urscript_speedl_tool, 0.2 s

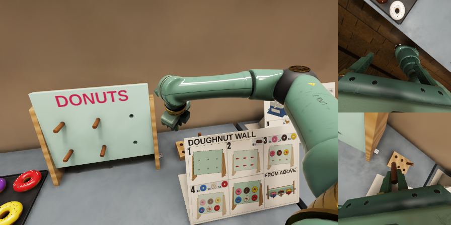R 33 399 468, 9 92 37, 56 -36 75, 15. L -416 307 -23, 0 100 0, 83 0 56, 110. Base. Head -34 36. Camera 627, 0 59 81, 100 0 0

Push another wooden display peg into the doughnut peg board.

speedl(in_tool([0.050, -0.134, -0.081, -0.54, 0.34, -0.27]), a=5) # right
rq_move(255) # right
speedl(in_tool([0.000, 0.000, 0.000, 0.00, 0.00, 0.00]), a=5) # left
rq_move(0) # left
set_base([0.000, 0.000, 0.00])
set_head([0.00, 0.00])
